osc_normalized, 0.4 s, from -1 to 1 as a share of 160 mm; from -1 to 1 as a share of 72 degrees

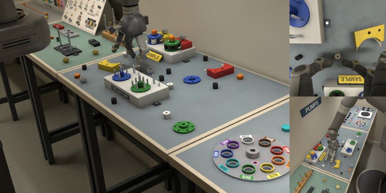R 550 172 49, 0 0 -100, 3 100 0, 24, tips 0 -25 158, 30 124 158, 0 22 160, -30 124 157. Base. Camera -175 -1113 602, 45 78 -44, 84 -54 -10

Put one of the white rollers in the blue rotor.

[0.001, 0.002, -0.043, 0.000, 0.000, 0.000, 0.72, 0.000, 0.009, -0.004, 0.000, -0.009, -0.002, 0.000, -0.015, -0.007, 0.000, 0.000, 0.000, 0.000, 0.000, 0.000]
